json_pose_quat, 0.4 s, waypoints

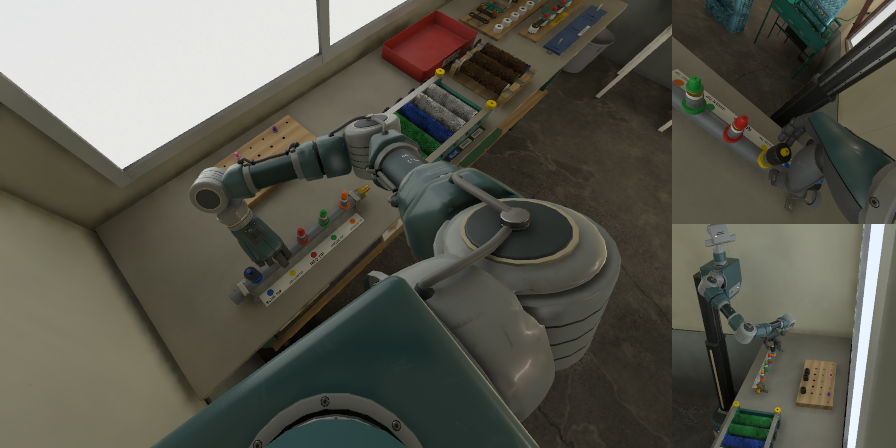R 362 -27 113, 0 1 -100, -97 -24 0, 45, tips 15 17 124, 24 76 125, 6 77 125, -10 41 66, -21 40 60. Base. Head -34 66. Camera 103 -36 753, 33 -23 -91, -57 -82 0
{"arm": {"position": [0.362, -0.027, 0.113], "rotation": [0.006, -0.786, 0.618, 0.005], "gripper": 0.045, "thumb": [0.015, 0.017, 0.124], "index": [0.024, 0.076, 0.125], "middle": [0.006, 0.077, 0.125], "ring": [-0.010, 0.041, 0.066], "little": [-0.021, 0.040, 0.060]}, "base": [0.000, 0.000, 0.000], "head": [-0.602, 1.151]}

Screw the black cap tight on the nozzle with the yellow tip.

{"arm": {"rotation": [0.004, -0.832, 0.555, 0.004], "index": [0.024, 0.077, 0.125], "little": [-0.022, 0.040, 0.059]}}
